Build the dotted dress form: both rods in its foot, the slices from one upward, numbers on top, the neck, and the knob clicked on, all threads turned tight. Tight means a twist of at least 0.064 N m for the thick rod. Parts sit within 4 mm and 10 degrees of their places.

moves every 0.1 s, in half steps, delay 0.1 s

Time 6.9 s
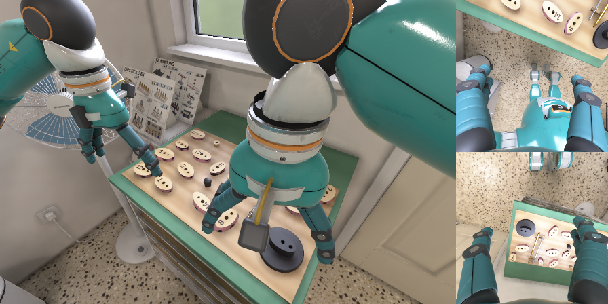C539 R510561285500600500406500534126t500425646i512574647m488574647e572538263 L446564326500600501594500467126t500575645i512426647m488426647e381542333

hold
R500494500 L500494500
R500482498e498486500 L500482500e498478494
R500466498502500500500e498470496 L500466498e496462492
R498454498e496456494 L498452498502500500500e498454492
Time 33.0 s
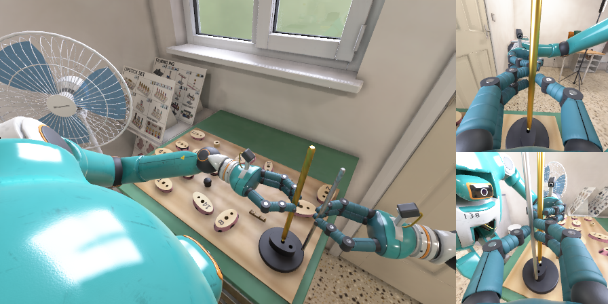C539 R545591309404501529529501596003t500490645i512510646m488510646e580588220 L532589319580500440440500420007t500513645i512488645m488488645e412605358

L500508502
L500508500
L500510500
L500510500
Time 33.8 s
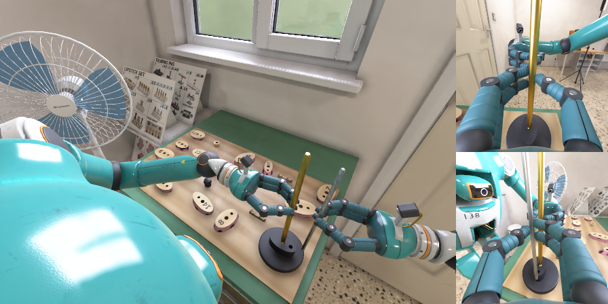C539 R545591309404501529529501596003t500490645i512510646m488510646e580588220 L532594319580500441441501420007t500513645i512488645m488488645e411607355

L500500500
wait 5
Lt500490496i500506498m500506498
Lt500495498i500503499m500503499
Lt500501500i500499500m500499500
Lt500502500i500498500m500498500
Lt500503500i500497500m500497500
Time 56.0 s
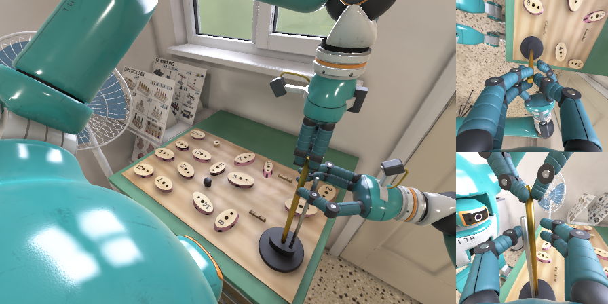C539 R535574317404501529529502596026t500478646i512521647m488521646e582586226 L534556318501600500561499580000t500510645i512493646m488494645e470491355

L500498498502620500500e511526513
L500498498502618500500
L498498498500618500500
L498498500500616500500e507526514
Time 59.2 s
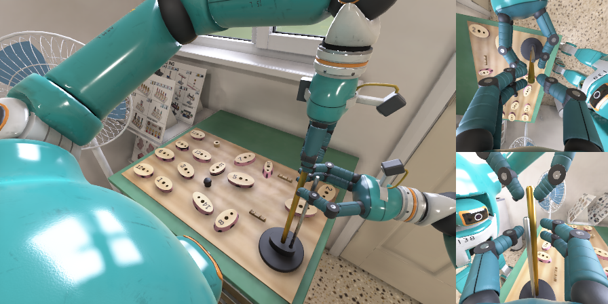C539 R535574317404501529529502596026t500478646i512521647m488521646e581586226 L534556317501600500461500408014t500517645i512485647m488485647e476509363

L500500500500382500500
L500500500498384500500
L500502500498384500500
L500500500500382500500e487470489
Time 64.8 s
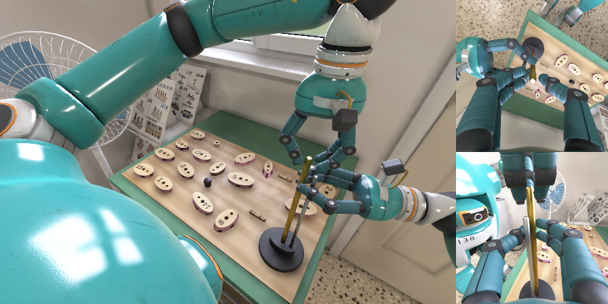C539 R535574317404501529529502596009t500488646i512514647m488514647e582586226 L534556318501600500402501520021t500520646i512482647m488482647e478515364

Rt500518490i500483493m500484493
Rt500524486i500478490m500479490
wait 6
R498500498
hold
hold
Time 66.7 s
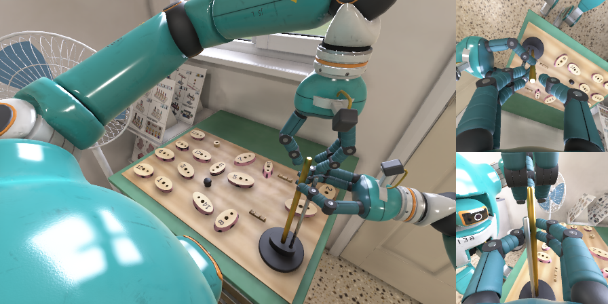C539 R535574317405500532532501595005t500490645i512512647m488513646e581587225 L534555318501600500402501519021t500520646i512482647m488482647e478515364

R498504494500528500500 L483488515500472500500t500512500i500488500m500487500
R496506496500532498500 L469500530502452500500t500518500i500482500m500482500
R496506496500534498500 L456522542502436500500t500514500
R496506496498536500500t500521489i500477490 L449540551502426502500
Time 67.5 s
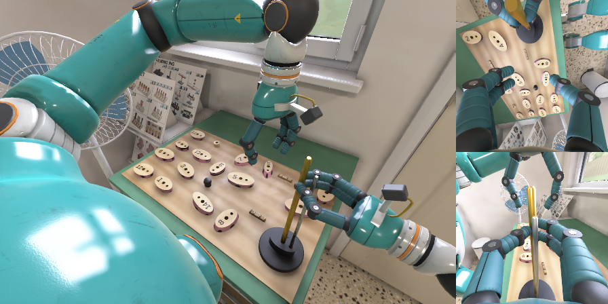C539 R535574316430500571571500570005t500491644i512513648m488513647e578587202 L517565334500600503421501439057t500538646i512463647m488463647e460515375

R494506498498530500500 L445550557502420502500e431518530
R496506500500522500500 L447546555502422502500e431514524
R498506500500514500500 L447550555500422504500e431514520
L445550553500422504500e431514514
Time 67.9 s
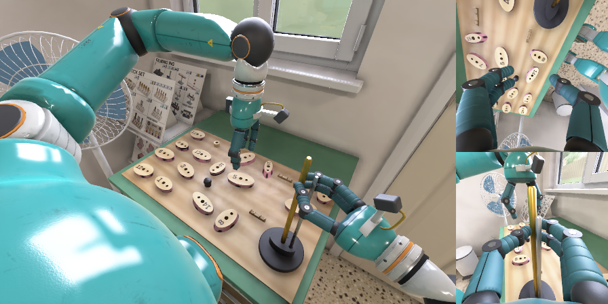C539 R534574316445500583583500555005t500492643i512513648m488514647e579583194 L505576346497600502469501405057t500538646i512463647m488463647e445519381

Rt500518491i500475487m500478489 L442548549500422502500e426512510
L438548541500422502500
L432548536498422504500
L430550532498422504500
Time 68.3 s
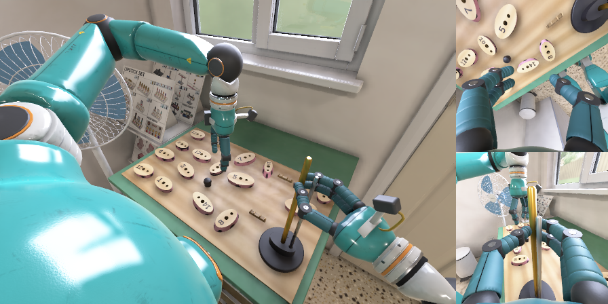C539 R534574315446500584584500554005t500492643i512513648m488514647e579582193 L492587356494600499528501404057t500538646i512463647m488463647e429522384

L429548528498422502500
L429548526498422502500
L429548526498424502500
L427550528498422502500
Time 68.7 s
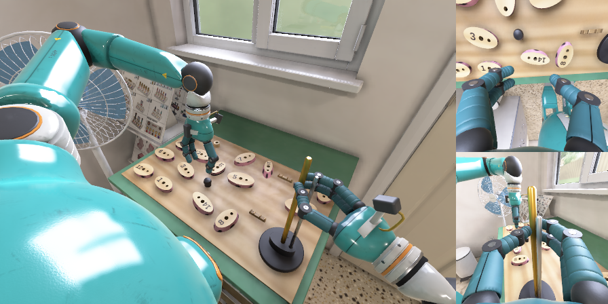C539 R534574315446500584584500554005t500491643i512513648m488514647e579582193 L474599362495600493581500442057t500538646i512463647m488463647e406525381

L425548528498422502500
L425548528498422500500
L427548526498422500500
L429548526498424500500
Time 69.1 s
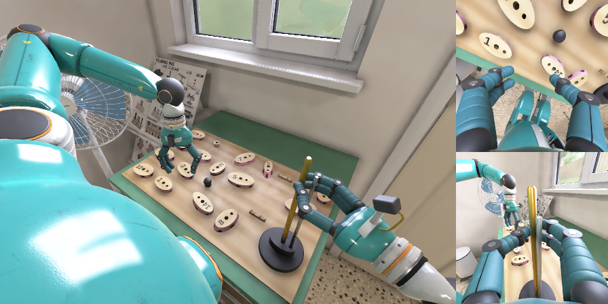C539 R534574315446500584584500554005t500492643i512513648m488514647e579582193 L458610368500599490600499498057t500538646i512463647m488463647e389525373

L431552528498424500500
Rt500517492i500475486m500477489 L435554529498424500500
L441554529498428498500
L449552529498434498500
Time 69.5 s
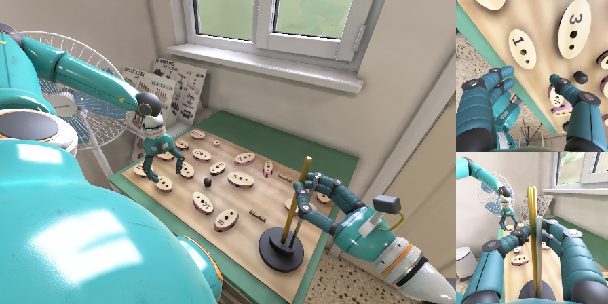C539 R534574315446500584584500554005t500491644i512513648m488513647e579582193 L445620373506599490588499547057t500538646i512463647m488463647e381523367

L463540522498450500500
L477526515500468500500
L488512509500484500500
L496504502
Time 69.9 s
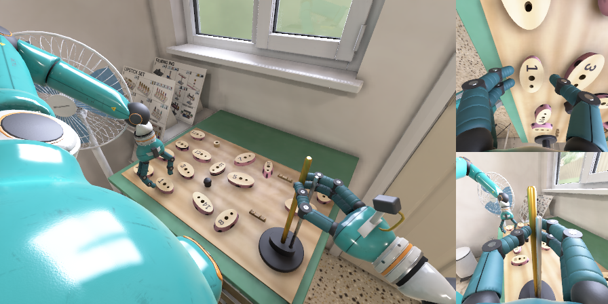C539 R534574316446500584584500554005t500491644i512513648m488513647e579582193 L438628378510599492568499573057t500538646i512463647m488463647e378522365

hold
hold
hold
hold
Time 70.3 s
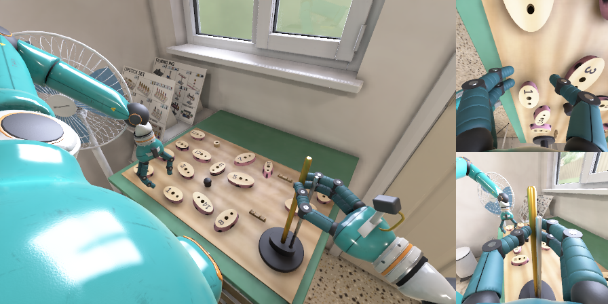C539 R534574316446500584584500554005t500491644i512513648m488513647e579582193 L438628378510599492568499573057t500538646i512463647m488463647e378522365

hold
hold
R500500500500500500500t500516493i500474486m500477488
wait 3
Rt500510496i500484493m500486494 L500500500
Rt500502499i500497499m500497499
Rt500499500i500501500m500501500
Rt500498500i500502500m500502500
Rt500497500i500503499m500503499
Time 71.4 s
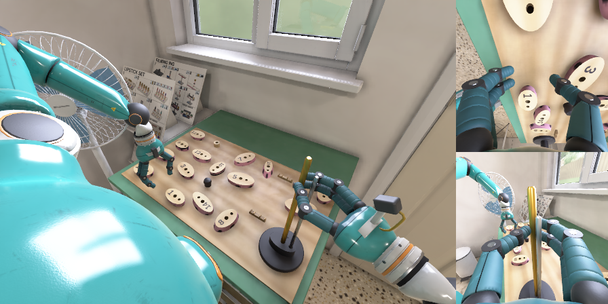C539 R534574315446500584584500554010t500489644i512516648m488516647e579582193 L438628378510599492568499573057t500538646i512463647m488463647e378522365

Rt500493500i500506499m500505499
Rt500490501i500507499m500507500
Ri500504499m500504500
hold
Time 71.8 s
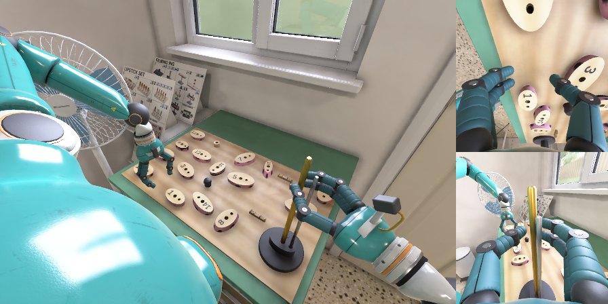C539 R534574315446500584584500554024t500480645i512521647m488521647e579582193 L438628378510599492568499573057t500538646i512463647m488463647e378522365

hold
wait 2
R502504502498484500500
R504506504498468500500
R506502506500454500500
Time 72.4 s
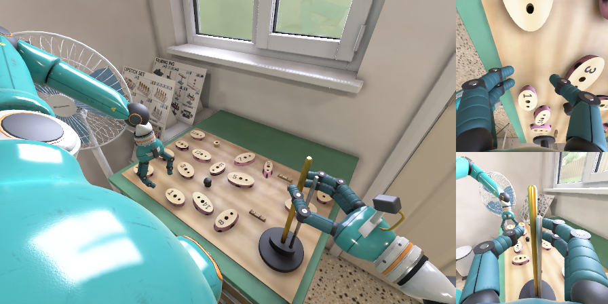C539 R534574316442501581581501558026t500478645i512521647m488521647e579583195 L438628378510599492568499573057t500538646i512463647m488463647e378522365

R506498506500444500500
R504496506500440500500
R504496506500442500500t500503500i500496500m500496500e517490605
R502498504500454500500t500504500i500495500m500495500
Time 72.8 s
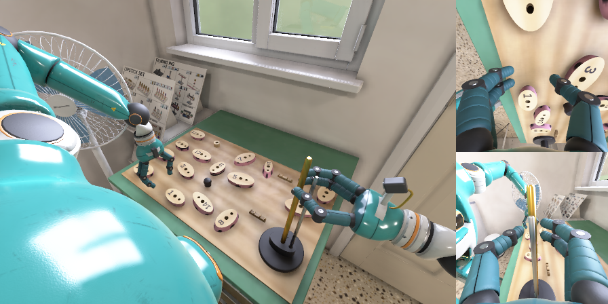C539 R535574316412501548548501588026t500478645i512521647m488521647e581588218 L438628378510599492568499573057t500538646i512463647m488463647e378522365

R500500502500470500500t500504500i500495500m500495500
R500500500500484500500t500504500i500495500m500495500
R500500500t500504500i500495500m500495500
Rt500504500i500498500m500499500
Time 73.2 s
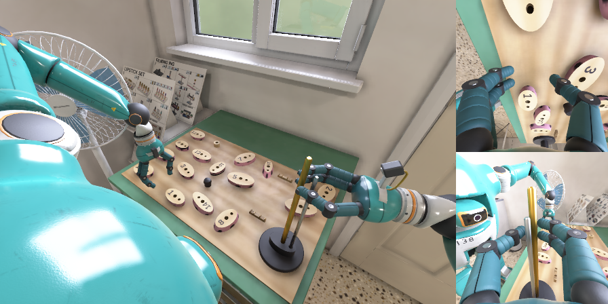C539 R535574316405500530530501595017t500483645i512516647m488516647e581587226 L438628378510599492568499573057t500538646i512463647m488463647e378522365

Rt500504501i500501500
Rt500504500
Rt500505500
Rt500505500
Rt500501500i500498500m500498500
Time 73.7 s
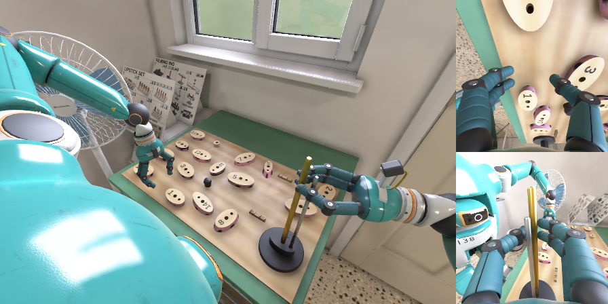C539 R535574316405501530530501595010t500489646i512517647m488516647e581587226 L438628378510599492568499573057t500538646i512463647m488463647e378522365

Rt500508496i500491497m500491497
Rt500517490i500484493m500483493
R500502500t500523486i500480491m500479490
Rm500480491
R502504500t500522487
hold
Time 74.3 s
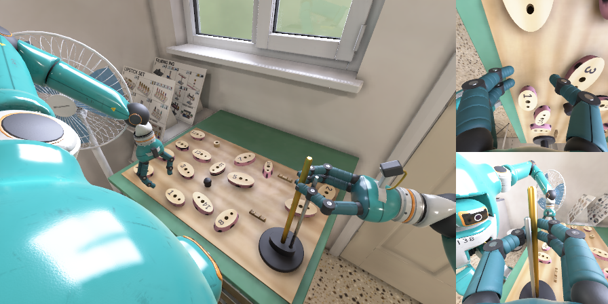C539 R534574317405500530530501595006t500492645i512514646m488514646e581587226 L438628378510599492568499573057t500538646i512463647m488463647e378522365

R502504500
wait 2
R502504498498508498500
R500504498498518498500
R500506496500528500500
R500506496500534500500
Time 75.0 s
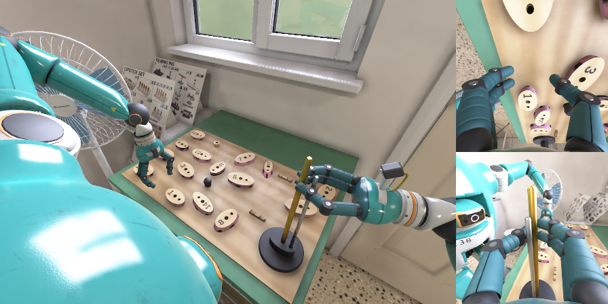C539 R534574316407501536536501593006t500492644i512514646m488514646e581587222 L438628378510599492568499573057t500538646i512463647m488463647e378522365

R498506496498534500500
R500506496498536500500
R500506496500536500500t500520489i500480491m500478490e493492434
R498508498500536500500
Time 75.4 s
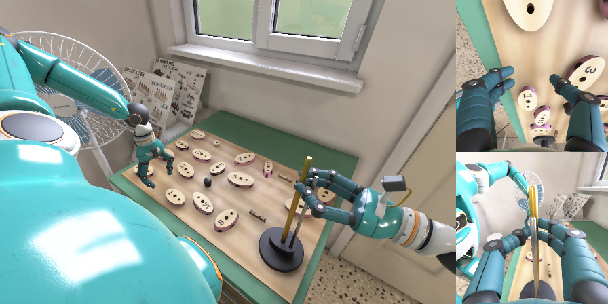C539 R534574316421501561561501579005t500493643i512515647m488515647e579588205 L438628378510599492568499573057t500538646i512463647m488463647e378522365

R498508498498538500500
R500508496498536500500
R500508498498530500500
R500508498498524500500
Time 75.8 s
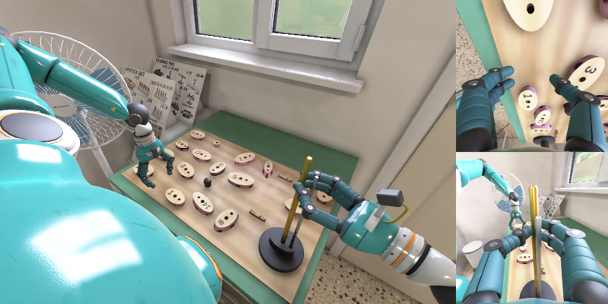C539 R534574316437501577577500563005t500493643i512516647m488516647e579585197 L438628378510599492568499573057t500538646i512463647m488463647e378522365

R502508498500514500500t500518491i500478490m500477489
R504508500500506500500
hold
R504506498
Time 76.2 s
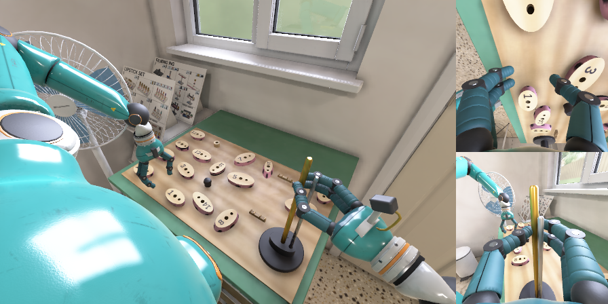C539 R533574316445500584584500555005t500493643i512515647m488515647e579582194 L438628378510599492568499573057t500538646i512463647m488463647e378522365

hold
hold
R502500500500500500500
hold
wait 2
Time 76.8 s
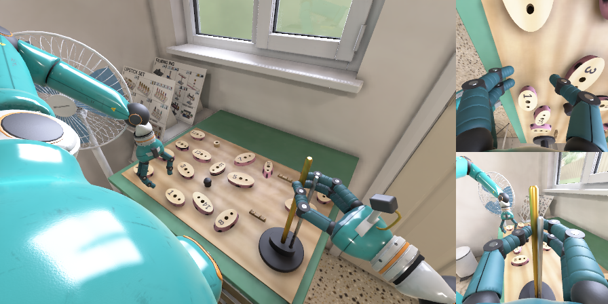C539 R533574316445500584584500555005t500493644i512515647m488515647e579582194 L438628378510599492568499573057t500538646i512463647m488463647e378522365

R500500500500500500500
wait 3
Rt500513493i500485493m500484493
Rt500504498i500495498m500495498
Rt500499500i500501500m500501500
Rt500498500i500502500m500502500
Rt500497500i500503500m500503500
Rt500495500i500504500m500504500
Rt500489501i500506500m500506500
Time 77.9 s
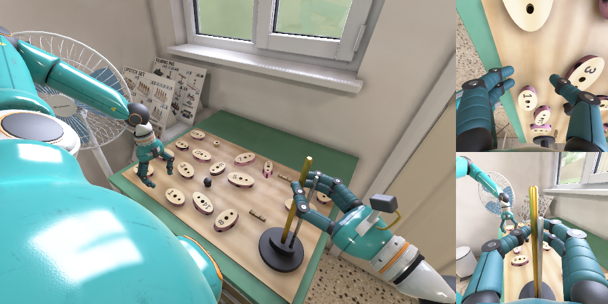C539 R533574316445500584584500555011t500490644i512517647m488517647e579582194 L438628378510599492568499573057t500538646i512463647m488463647e378522365

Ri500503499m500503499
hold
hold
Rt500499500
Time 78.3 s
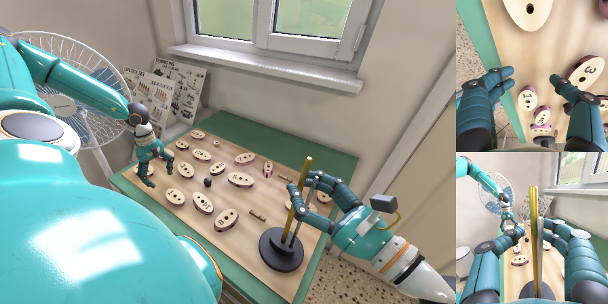C539 R533574316445500584584500555025t500479645i512521646m488521646e579582194 L438628378510599492568499573057t500538646i512463647m488463647e378522365

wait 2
L508496492
L515492483500498500500
L530490468
L542492456500498500500
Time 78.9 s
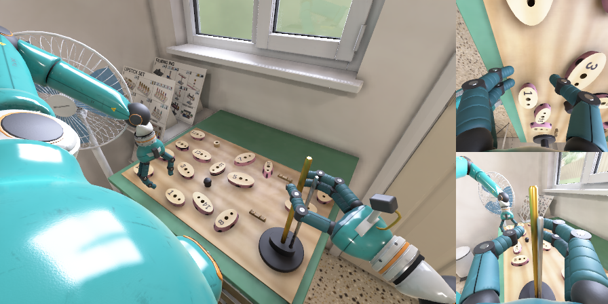C539 R533574316445500584584500555026t500479645i512521646m488521646e579582194 L439627376510599492568499574057t500538646i512463647m488463647e378522365

L545498450500496500500
L544506452500496500500
L534510464
L521510477500498500500
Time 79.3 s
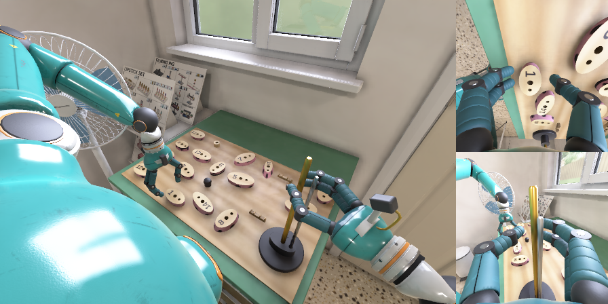C539 R533574316445500584584500555026t500479645i512521646m488521646e579582194 L449627366510599492566499575057t500538646i512463647m488463647e383525369

L509506488
hold
hold
hold
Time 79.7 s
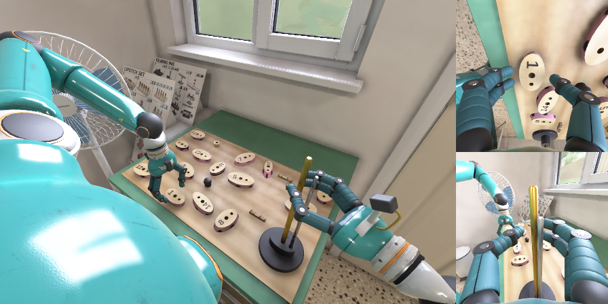C539 R533574316445500584584500555026t500479645i512521646m488521646e579582194 L452628363510599493565499576057t500538646i512463647m488463647e385527372

L500504502
L500510502
L500518500
L500524500t500496500i500504500m500504500
L500520500t500497500i500502500m500502500
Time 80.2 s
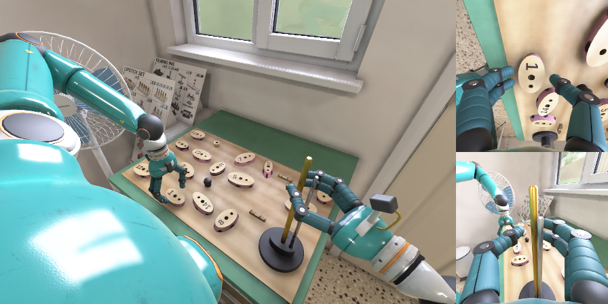C539 R533574316445500584584500555026t500479645i512521646m488521646e579582194 L452630363511599493565499576057t500538646i512463647m488463647e386528372

L500512500t500497500i500503500m500503500
L500506500t500497500i500502500m500502500
Lt500494499i500505499m500505499
Lt500500499i500501500m500501500
